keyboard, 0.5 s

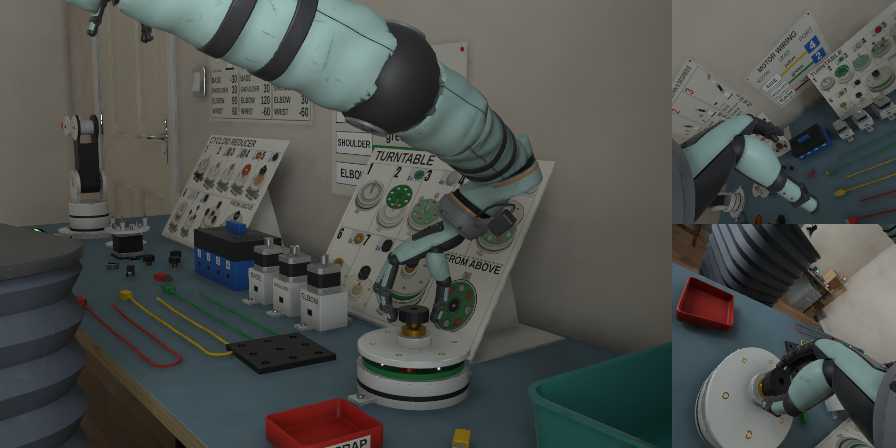R 95 244 852, -1 100 1, -98 -1 19, 38, tips 13 14 105, 20 64 106, 5 65 105. L -338 -115 1177, -1 100 0, -65 -1 -76, 81, tips 13 10 103, 18 -89 104, 3 -90 105. Base. Camera 339, 0 16 99, 100 0 0

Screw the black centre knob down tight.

R> d1 x10 thumb 0 5 0 index 0 -6 0 middle 0 -5 0 L> d1 s1
